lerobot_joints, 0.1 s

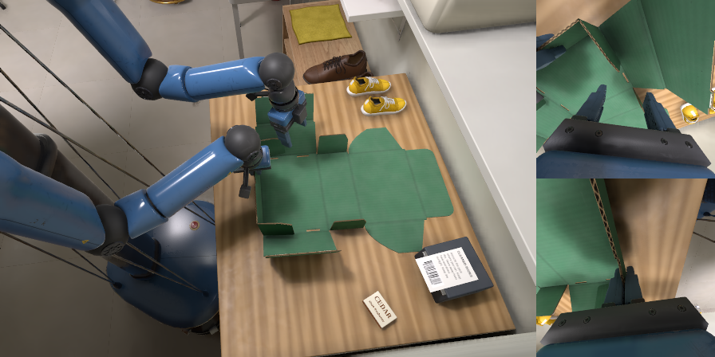R joints -32 3 97 12 -89 -59, 410 43 66, 5 27 -96, -100 -3 -6, 7. L joints -14 10 100 -3 -99 -24, 520 119 124, 18 0 -98, 58 80 11, 66. Torso joints 817. Base. Camera 460 -423 868, -2 48 -88, 100 -4 -4
{"right_j1.pos": -31.9, "right_j2.pos": 3.3, "right_j3.pos": 96.8, "right_j4.pos": 11.6, "right_j5.pos": -89.4, "right_j6.pos": -59.4, "right_grip.pos": 8, "left_j1.pos": -13.7, "left_j2.pos": 10.1, "left_j3.pos": 99.6, "left_j4.pos": -2.6, "left_j5.pos": -99.4, "left_j6.pos": -23.5, "left_grip.pos": 70, "t1.pos": 817.3, "forward.pos": 0.0, "left.pos": 0.0, "turn_left.pos": 0.0}

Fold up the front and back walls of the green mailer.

{"right_j1.pos": -31.9, "right_j2.pos": 3.6, "right_j3.pos": 95.1, "right_j4.pos": 11.8, "right_j5.pos": -89.4, "right_j6.pos": -59.5, "right_grip.pos": 0, "left_j1.pos": -12.9, "left_j2.pos": 13.7, "left_j3.pos": 94.8, "left_j4.pos": -2.5, "left_j5.pos": -99.1, "left_j6.pos": -33.2, "left_grip.pos": 76, "t1.pos": 816.7, "forward.pos": 0.0, "left.pos": 0.0, "turn_left.pos": 0.0}
